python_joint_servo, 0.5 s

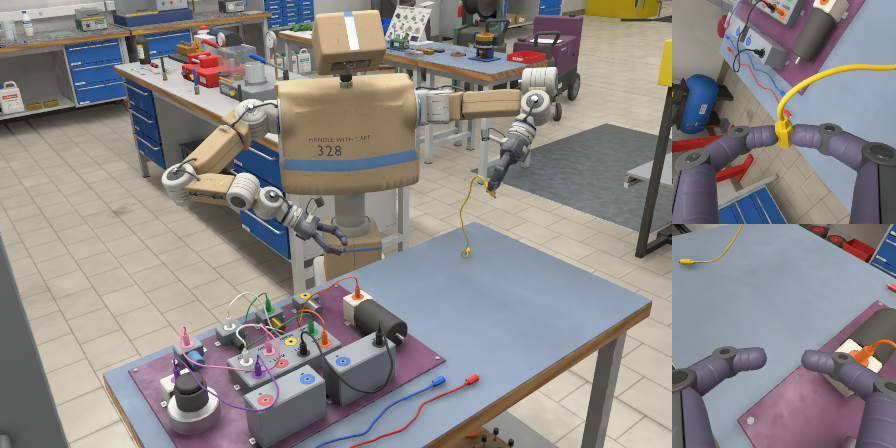R joints 57 47 -68 118 -38 -5 153, 385 -50 143, 22 83 -52, 97 -22 6, 26, tips 0 -22 130, 0 21 130. L joints 105 55 -74 86 -72 21 104, 520 273 332, 43 -58 -69, -73 23 -64, 7, tips 0 12 129, 0 -11 131. Torso joints 495. Base. Camera 1787 -179 906, -90 7 -44, 9 99 -4
right.servo_j([0.997, 0.818, -1.191, 2.054, -0.669, -0.096, 2.675])
right.gripper.move(0.026)
right.move_thumb(0.000, -0.022, 0.130)
right.move_index(0.000, 0.021, 0.130)
left.servo_j([1.825, 0.959, -1.295, 1.493, -1.256, 0.362, 1.823])
left.gripper.move(0.007)
left.move_thumb(0.000, 0.012, 0.129)
left.move_index(0.000, -0.011, 0.131)
torso.move(0.495)
base.move(0.000, 0.000, 0.000)

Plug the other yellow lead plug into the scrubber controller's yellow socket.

right.servo_j([0.870, 0.629, -1.254, 2.024, -0.539, -0.342, 2.631])
left.servo_j([1.988, 0.851, -1.226, 1.617, -1.236, 0.440, 2.307])
left.gripper.move(0.000)
left.move_thumb(0.000, -0.004, 0.118)
left.move_index(0.000, 0.016, 0.110)
